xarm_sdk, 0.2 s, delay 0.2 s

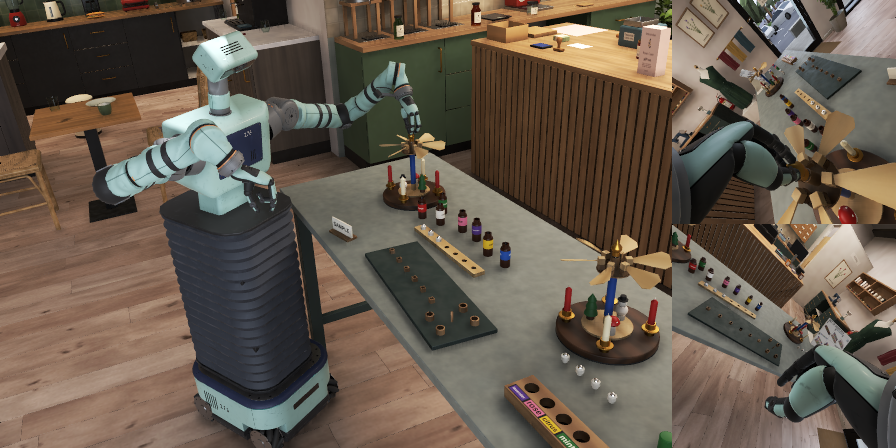R 532 -327 343, 0 1 -100, 82 57 1, 10, tips 13 24 104, 12 55 106, 6 37 62. L 406 491 246, 2 -1 -100, -91 41 -2, 6, tips 13 -30 105, 18 -48 105, 3 -48 104. Base. Camera 1491 -1179 928, -59 67 -45, 78 62 -10
right.set_servo_cartesian([532.4, -326.5, 342.7, 179.7, -0.2, 124.7])
right.set_gripper_position(104)
right.move_thumb(13.1, 23.5, 104.2)
right.move_index(12.4, 55.4, 105.6)
right.move_middle(5.7, 36.5, 62.0)
left.set_servo_cartesian([405.9, 491.3, 246.0, -178.7, 0.0, -114.2])
left.set_gripper_position(59)
left.move_thumb(12.8, -29.8, 105.0)
left.move_index(18.2, -47.6, 104.8)
left.move_middle(3.2, -48.3, 104.1)
base.move(0.0, 0.0, 0.0)

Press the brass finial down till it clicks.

right.set_servo_cartesian([534.6, -324.4, 342.5, 179.8, -0.2, 124.7])
right.set_gripper_position(105)
right.move_thumb(13.2, 23.2, 104.2)
right.move_index(12.3, 55.1, 105.5)
right.move_middle(5.6, 36.1, 61.4)
left.set_servo_cartesian([406.6, 491.4, 257.0, -179.2, -0.6, -114.2])
left.set_gripper_position(0)
left.move_thumb(12.7, -33.1, 104.0)
left.move_index(18.2, -45.9, 104.2)
left.move_middle(3.2, -46.7, 104.0)
